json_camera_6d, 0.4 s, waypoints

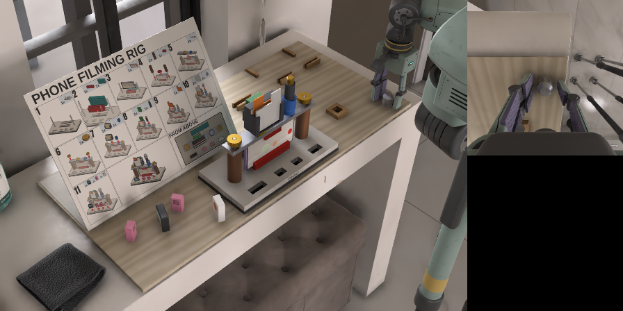R 383 -146 1642, 0 74 68, 68 50 -54, 45. Base. Camera 1039, 0 -74 -68
{"arm": {"position": [0.383, -0.146, 1.642], "rotation": [0.736, -0.460, 0.496, 0.677, 0.498, -0.542], "gripper": 0.045}, "base": [0.000, 0.000, 0.000]}

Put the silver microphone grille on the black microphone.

{"arm": {"position": [0.383, -0.145, 1.643], "rotation": [0.736, -0.460, 0.496, 0.677, 0.499, -0.542], "gripper": 0.018}, "base": [0.000, 0.000, 0.000]}
